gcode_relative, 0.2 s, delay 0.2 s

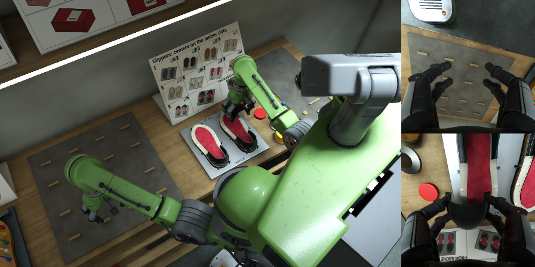R 471 -238 86, 1 -1 -100, 26 96 -1, 62, tips 19 -39 146, 18 39 147, -18 39 147, -18 -40 146. L 436 392 184, 0 0 -100, 0 100 0, 62, tips 19 39 147, 18 -39 147, -18 -39 146, -18 39 147. Base. Camera -42 431 1192, 40 -37 -84, -68 -74 0

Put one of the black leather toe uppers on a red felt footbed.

T1 G91 G1 X-0.1 Y2.5 Z-8.8 A0.0 B0.0 C0.6 S47.1
T2 G91 G1 X0.0 Y0.0 Z0.0 A0.0 B0.0 C0.0 S62.5
